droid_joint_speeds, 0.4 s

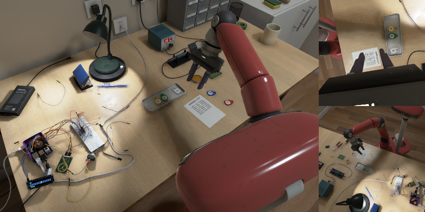R joints -40 12 -19 67 25 110 69, 403 248 149, -27 24 -93, 66 75 0, 44. Torso joints 195. Camera -178 313 693, 63 7 -77, 15 -99 3

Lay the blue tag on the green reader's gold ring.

[0.43, 0.11, -0.19, 0.16, 0.36, -0.09, -0.03, 0.60, 0.000]
